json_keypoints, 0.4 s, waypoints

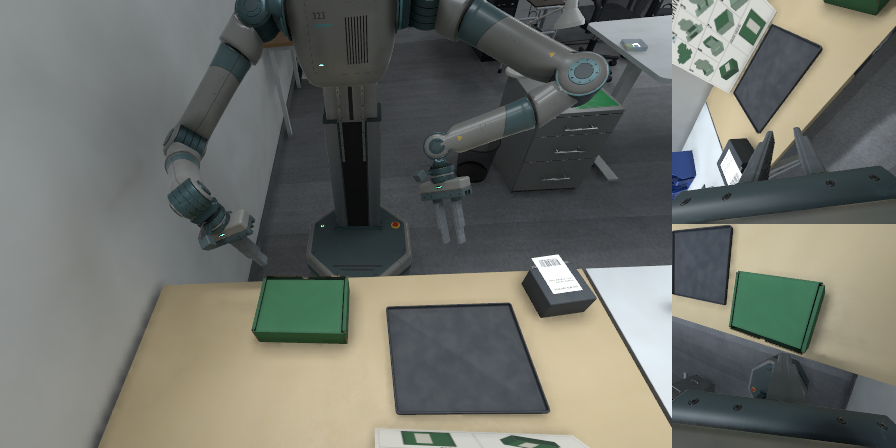R 637 -217 168, -4 36 -93, 9 -93 -36, 0. L 539 303 130, 61 19 -77, -44 -72 -53, 36. Base. Camera 1146 82 883, -66 -11 -74, -6 99 -9
{"right": {"points": [641.9, -260.3, 280.0, 636.3, -207.6, 171.9, 638.1, -226.2, 164.6]}, "left": {"points": [465.1, 279.7, 221.8, 526.3, 282.4, 114.9, 551.2, 322.7, 144.8]}, "base": [0.0, 0.0, 0.000]}

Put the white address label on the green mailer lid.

{"right": {"points": [686.4, -301.3, 288.1, 685.3, -247.9, 180.3, 685.8, -266.5, 172.9]}, "left": {"points": [408.5, 440.2, 188.9, 490.8, 455.2, 98.4, 517.7, 474.9, 143.4]}, "base": [-0.1, 0.0, 0.000]}
